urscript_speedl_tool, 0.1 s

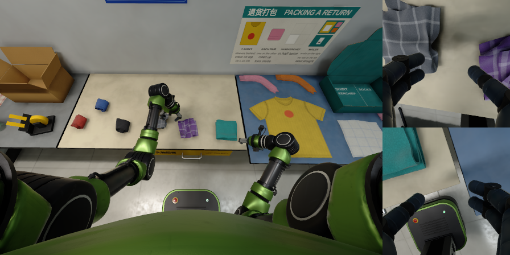R 310 774 305, 0 96 28, 96 7 -26, 55, tips 0 -36 145, 12 36 147, -12 36 147. L -129 789 479, -20 98 2, 97 20 -13, 55, tips 0 37 146, 12 -35 147, -12 -36 147. Base. Head 0 62. Camera 1665, 0 88 47, 100 0 0

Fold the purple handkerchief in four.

speedl(in_tool([0.000, 0.000, 0.000, 0.00, 0.00, 0.00]), a=5) # right
rq_move(144) # right
set_thumb([0.000, 0.000, 0.000]) # right
set_index([0.000, 0.000, 0.000]) # right
set_middle([0.000, 0.000, 0.000]) # right
speedl(in_tool([0.002, 0.022, -0.006, -0.04, -0.02, -0.08]), a=5) # left
rq_move(148) # left
set_thumb([0.000, -0.046, 0.000]) # left
set_index([0.000, 0.052, -0.002]) # left
set_middle([0.000, 0.047, 0.000]) # left
set_base([0.000, 0.000, 0.00])
set_head([0.00, 0.00])
